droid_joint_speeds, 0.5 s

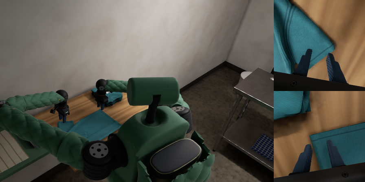R joints 63 44 -75 102 70 -90 -44, 765 -200 870, 0 0 -100, -99 -17 0, 33. L joints 93 32 -115 99 -91 66 -14, 776 101 870, 0 0 -100, 98 17 0, 33. Torso joints 727. Camera -486 617 2153, 59 -55 -59, -60 -79 13

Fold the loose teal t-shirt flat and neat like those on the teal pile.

[-0.03, -0.01, -0.05, -0.04, -0.04, 0.08, -0.01, 0.70, -0.03, -0.03, -0.06, -0.03, -0.03, -0.08, 0.01, 0.70, -0.006]
